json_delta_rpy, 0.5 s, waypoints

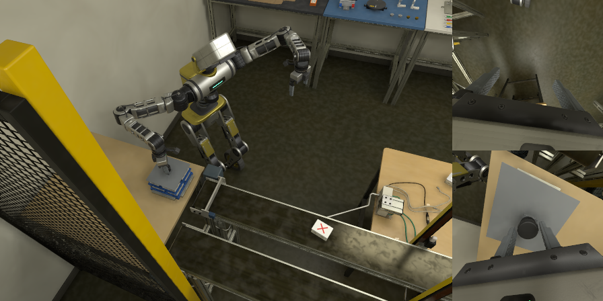R 220 -494 115, 0 0 -100, 85 -53 0, 48. L 449 278 257, 0 0 -100, 0 100 0, 110. Base. Camera 1164 -839 1456, -47 37 -80, 70 71 -8

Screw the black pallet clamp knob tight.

{"right": {"position": {"x": 0.3, "y": -0.4, "z": -0.3}, "rotation": {"roll": 0.0, "pitch": 0.1, "yaw": 60.6}}, "left": {"position": {"x": 0.2, "y": 0.3, "z": -0.5}}, "base": {"forward": -0.3, "left": 0.1, "turn_left": 0.0}}
